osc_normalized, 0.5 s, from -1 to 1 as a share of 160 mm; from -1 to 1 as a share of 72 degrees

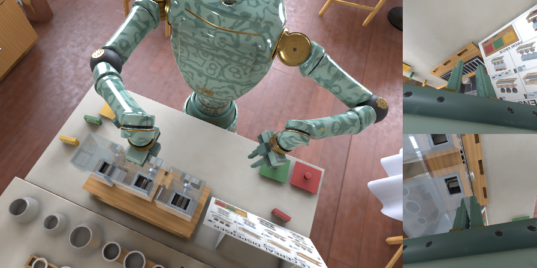R 554 -49 344, 0 0 -100, -100 -1 0, 4. L 395 265 258, 24 -34 -91, 82 57 0, 24. Base. Camera 790 166 1153, -42 -10 -90, -38 92 7

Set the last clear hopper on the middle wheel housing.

[0.010, -0.003, -0.010, 0.000, 0.000, 0.000, 1.00, 0.000, 0.000, 0.000, 0.000, 0.000, 0.000, 0.57, 0.000, 0.000, 0.000]
